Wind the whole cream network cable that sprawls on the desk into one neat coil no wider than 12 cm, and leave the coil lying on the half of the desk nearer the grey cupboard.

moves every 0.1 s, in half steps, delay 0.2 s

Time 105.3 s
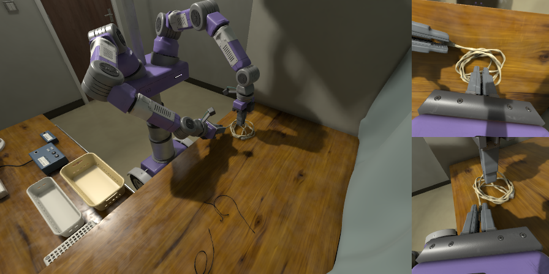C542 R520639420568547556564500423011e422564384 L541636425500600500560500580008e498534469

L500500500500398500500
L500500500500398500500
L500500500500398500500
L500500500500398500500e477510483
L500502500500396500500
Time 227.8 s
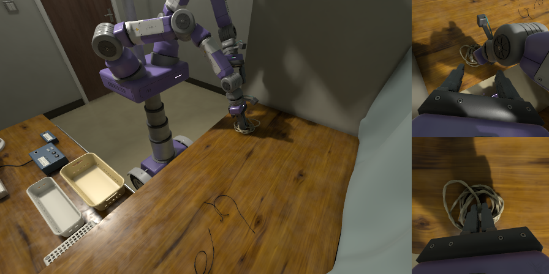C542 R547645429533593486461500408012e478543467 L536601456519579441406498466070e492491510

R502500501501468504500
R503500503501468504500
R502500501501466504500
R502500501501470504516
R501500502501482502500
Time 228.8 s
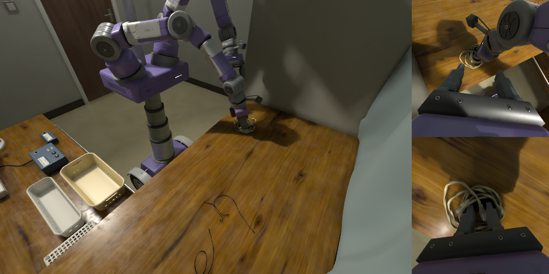C542 R547645430531595501505500400028e477542455 L536601456519579441406498466070e492491510

hold
hold
hold
hold
R500490500
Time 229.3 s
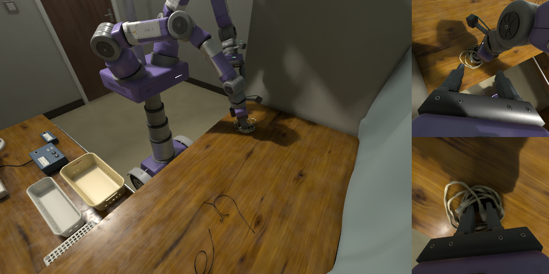C542 R547645430531595501505500400028e477542455 L536601455519579441406498466070e492491510

R500478500
R498462499
R495456497501498498500
R493464489504488491500
R489476480504478483500
R487482474505476478500
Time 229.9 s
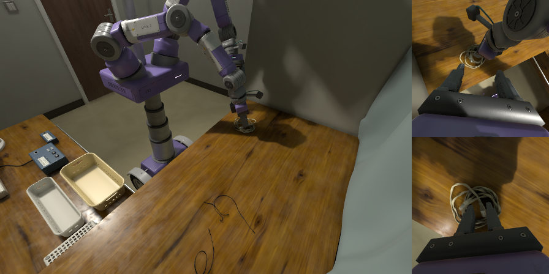C542 R547638430532595502505500400028e476536455 L536601456519579441406498467070e492491510

R488482476505474478500
R486480479505474478500
R486480479505474478473
R488488476507474478500
R489496474509472479500e460524417
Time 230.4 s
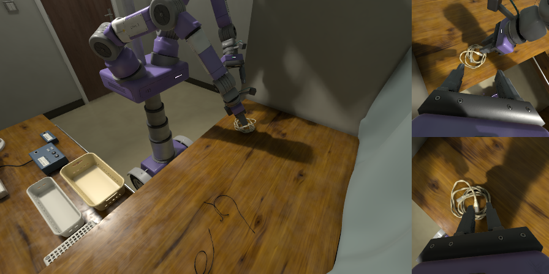C542 R544633425546588512525501403028e467527433 L536601455519579441406498467070e492491510

R489502474511472481500
R490504476514472482500
R487504474511474481500
R487504472511474481500
R487504472512474482500
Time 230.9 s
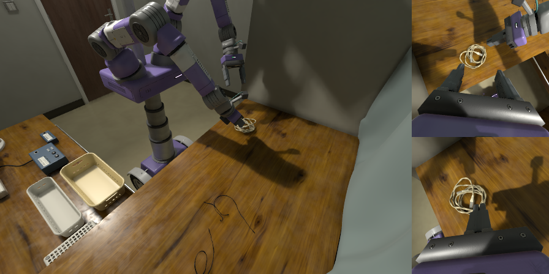C542 R540631417557575535550502414000e457533411 L536601455519579441406498467070e492490510

R487504474512474482500
R492502484507484488500
hold
hold
hold
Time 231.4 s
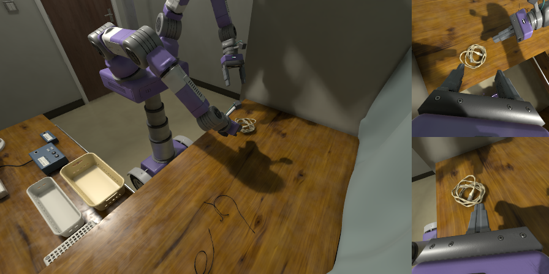C542 R537632411558562553568500427000e452546402 L536602455519579441406498466070e492491510

R487504514501514498500 L502510491509524496460
R474506525501528498500 L506520482518548489460
R465504532501534498500 L506524482521558486460
R467504531501534498500 L504522484521556486500
R472506526501528498500 L505518486517548487469
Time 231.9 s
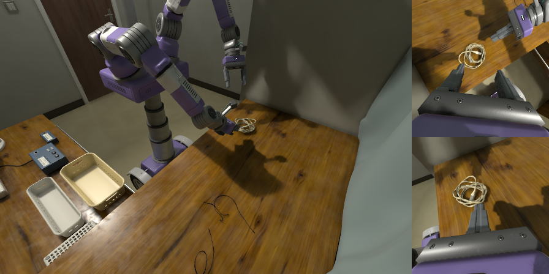C542 R535633413564560548560499420000e448542399 L536604454512582444401503483070e494493507

R471512530502518499500 L505516488514538490500
R473512532502514501500e397622452 L506514490513534493500
R475502525501520498500e381664471 L505516488514538490500
R473496515499530496500e385678501 L507520488517548487500
R471496516498534494500e409664530 L507522486521556486500
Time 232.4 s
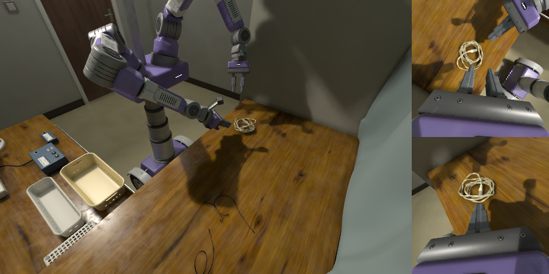C542 R526635422573559533541501409000e424558385 L538608450499589455405512527028e495498496

R468500521500534494500 L509522485521558486500
R476500519501528496500 L511522485521556486500
R488500509 L512522484521556486500
R498500501500504500500 L512522484521558486500
L512522484521558486500e489540457
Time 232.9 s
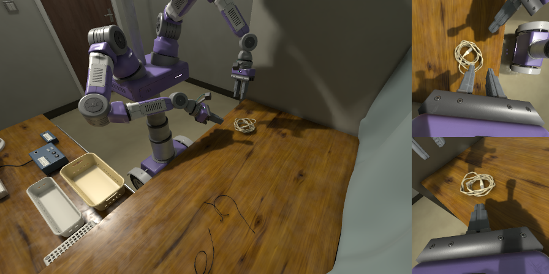C542 R519634428582556511514500401000e402597391 L540614446493597475432513572028e494507484

L514524482519554487500e487542458
L515530478517550487500
L514546467514538490500
L512568451
R500502500 L511576446501504498500
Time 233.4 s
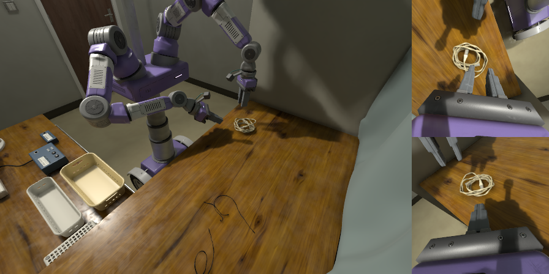C542 R518634428582556510512500401000e401598392 L544621441498600497478502598028e492518473

L510566452
L506544467
L503520487
hold
hold
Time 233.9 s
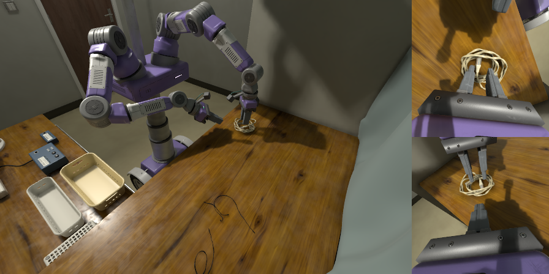C542 R518635428582556510512500401000e401598392 L546637430500600501487499599028e495538466

L500500500
L499508498500498500497
L501520496500494500497
L503528497500494500500
L502526499500496500497
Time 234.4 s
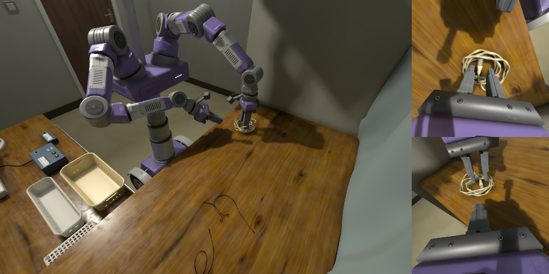C542 R518635428582556510512500401000e401598392 L546638429500600500486500599028e495539465

L500520500498498501494
L501516502
L501514504
L501512502
L500508500
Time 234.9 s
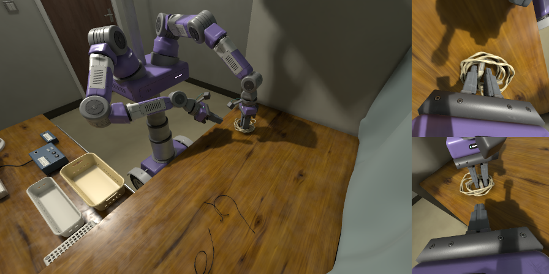C542 R518635428582556510512500401000e401598392 L547645429500600500482500598019e496544465

hold
hold
L500500500500500500481
hold
hold
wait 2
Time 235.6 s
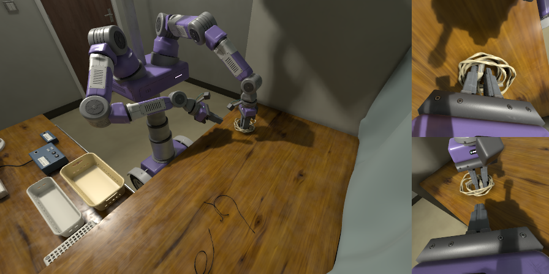C542 R518635428582556510512500401000e401598392 L547646429500600500482500598019e497545465

hold
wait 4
L501498502
L501496504
L500494506500508500500
L499494504500546500500
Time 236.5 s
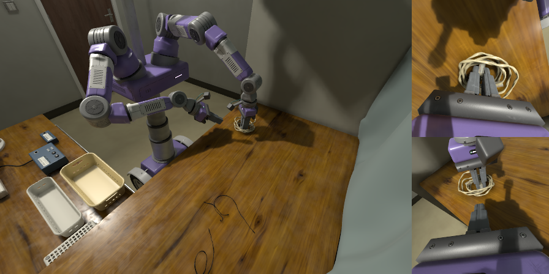C542 R518635428582556510512500401000e401598392 L547646429500600500482500598011e497545465

L501496502500586500500
L500500500500604500500
L500500500500608500500
L502500499500608500500e513498511
L500500500500600500500
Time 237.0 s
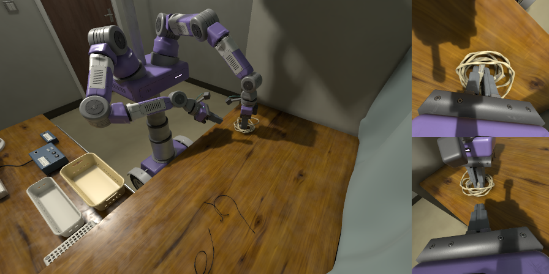C542 R518635428582556510512500401000e401598392 L547645430500600500535500594011e499543468

L500500500500564500500
hold
L500500500500504500500
hold
hold
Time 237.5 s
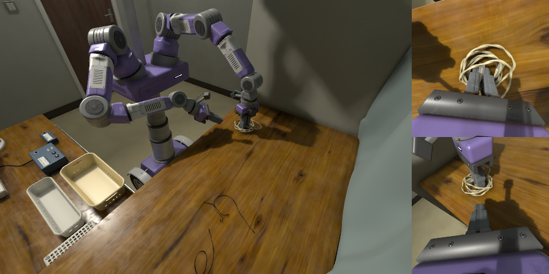C542 R518635428582556510512500401000e401598392 L547645430500600500587500550011e502542470

hold
R521500494500484500500 L501500504
R540502488501470498500
R549500481501466498500
R545500484502466499500
